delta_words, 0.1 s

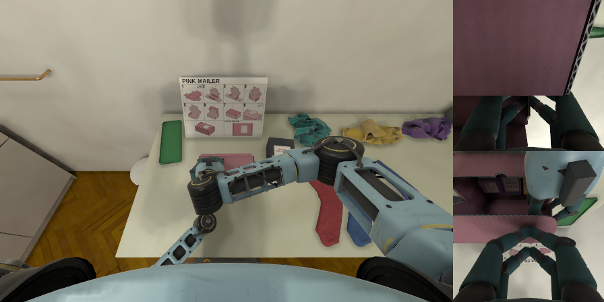R -50 491 294, -2 67 75, -100 0 -3, 0, tips 19 -3 129, 19 7 129, -19 7 130, -19 -3 130. L -99 568 333, -12 -4 99, -99 8 -12, 0, tips 19 6 130, 19 -6 130, -19 -7 130, -19 5 130. Base. Head 0 54. Camera 1466, 0 81 58, 100 0 0

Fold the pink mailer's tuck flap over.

R down 9 tipaway 8 ccw 1t500522486i500467477m500467477r500533475 L up 1 tipaway 0t500481490i500533475m500534473r500470479 B500500500
